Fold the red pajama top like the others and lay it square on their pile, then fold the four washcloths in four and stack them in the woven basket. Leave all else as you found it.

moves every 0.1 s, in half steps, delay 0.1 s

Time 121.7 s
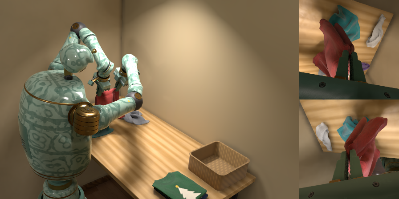C526 R462696674465590525558542430006e489675594 L438696654478591536442458569005e408612682

hold
hold
hold
B500499500
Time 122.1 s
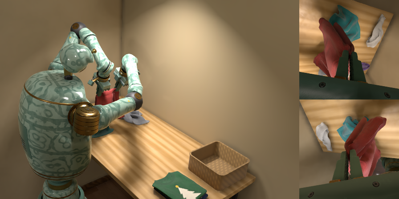C526 R462696674465590525558542430006e489675594 L438696654478591536442458569005e408612682

B501495500
B502488500
B503479500
B505471500
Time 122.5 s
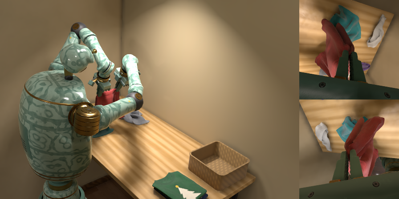C526 R463696673465590525558542430006e491675592 L439696652478591536441458570005e410613680

B506464500
B507457499
B508451499
B510446500
